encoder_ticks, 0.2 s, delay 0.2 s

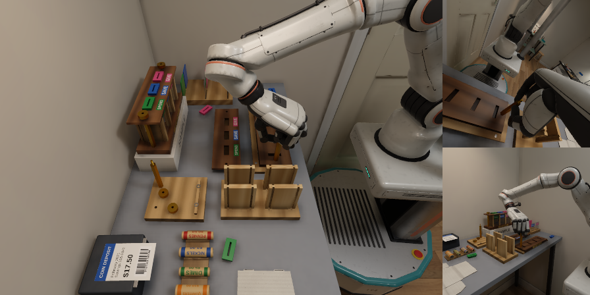R joints -14 30 79 -42 142 144, 501 144 103, -7 0 -100, -99 9 7, 1, tips 24 49 155, 26 79 157, 9 64 89, -14 61 79, -31 59 72. Torso joints 377. Base. Camera 610 645 620, 9 -67 -73, -100 -9 -3
1883,2392,2947,1571,3658,3691,1,24,49,155,26,79,157,9,64,89,-14,61,79,-31,59,72,377,0,0,2048

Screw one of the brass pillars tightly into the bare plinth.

1883,2395,2946,1571,3660,3684,7,24,45,155,26,82,157,9,63,89,-14,61,79,-31,59,72,377,0,0,2048
